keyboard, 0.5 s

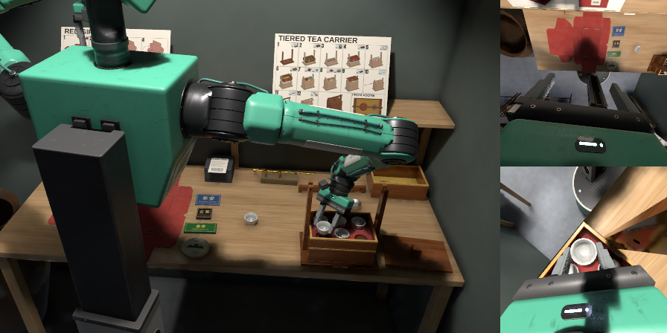R 256 945 1084, -33 89 -32, -71 0 71, 49. L -455 411 1307, 0 100 0, 97 0 -22, 110. Base. Camera 1868, 1 55 84, 100 -1 0

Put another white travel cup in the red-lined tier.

R> a2 f13 w2 x8
